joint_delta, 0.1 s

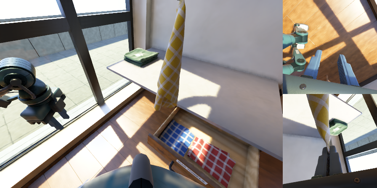R joints 125 31 -76 93 -98 94 -124, 507 -110 1352, 74 7 -66, -10 99 0, 2. L joints 66 73 -58 130 -91 100 144, 346 292 999, 5 0 -100, 100 0 5, 34. Torso joints 403. Base. Head 0 41. Camera 112 -1 1339, 75 0 -66, 0 -100 0

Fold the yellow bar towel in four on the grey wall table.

R500498500499500501501501 L499501500499500499499500 B510515488 E500500
